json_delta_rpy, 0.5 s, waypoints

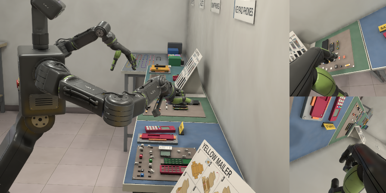R 602 -184 1074, 95 -6 -31, -4 95 -32, 26, tips 16 19 106, 16 75 108, 6 44 75, -10 40 66, -22 39 60. L 448 305 1144, 0 0 -100, -100 0 0, 96, tips 15 12 123, 21 -106 124, 4 -106 125, -13 -107 122, -28 -104 102. Base. Camera -83 -1639 1505, 31 92 -24, 95 -31 3

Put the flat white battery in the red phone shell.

{"right": {"position": {"x": -47.3, "y": -21.2, "z": -54.5}, "rotation": {"roll": 13.3, "pitch": 42.4, "yaw": -16.9}, "thumb": {"thumb_x": 0.0, "thumb_y": -0.5, "thumb_z": 0.1}, "index": {"index_x": 0.2, "index_y": -0.2, "index_z": 0.6}, "middle": {"middle_x": 0.0, "middle_y": 0.0, "middle_z": 0.1}, "ring": {"ring_x": -0.1, "ring_y": -0.1, "ring_z": -0.1}, "little": {"little_x": 0.2, "little_y": 0.0, "little_z": 0.6}}, "left": {"position": {"x": -0.1, "y": 0.2, "z": 0.0}}, "base": {"forward": -0.1, "left": 0.0, "turn_left": 0.0}}
